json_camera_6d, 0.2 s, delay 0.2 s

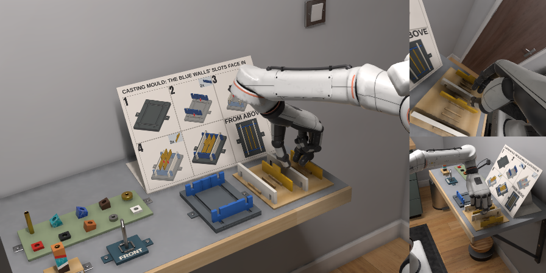R 237 62 1409, 8 88 46, 87 -29 40, 19, tips 21 45 176, 34 84 178, 9 86 178, -14 57 93, -30 56 84. Camera 803, -8 -88 -47
{"arm": {"position": [0.237, 0.062, 1.409], "rotation": [-0.482, -0.372, 0.793, 0.872, -0.287, 0.395], "gripper": 0.019, "thumb": [0.021, 0.045, 0.176], "index": [0.034, 0.084, 0.178], "middle": [0.009, 0.086, 0.178], "ring": [-0.014, 0.057, 0.093], "little": [-0.030, 0.056, 0.084]}}

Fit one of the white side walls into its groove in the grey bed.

{"arm": {"position": [0.237, 0.061, 1.409], "rotation": [-0.482, -0.372, 0.793, 0.872, -0.288, 0.395], "gripper": 0.015, "thumb": [0.022, 0.048, 0.176], "index": [0.033, 0.084, 0.178], "middle": [0.009, 0.083, 0.177], "ring": [-0.014, 0.056, 0.093], "little": [-0.030, 0.056, 0.085]}}
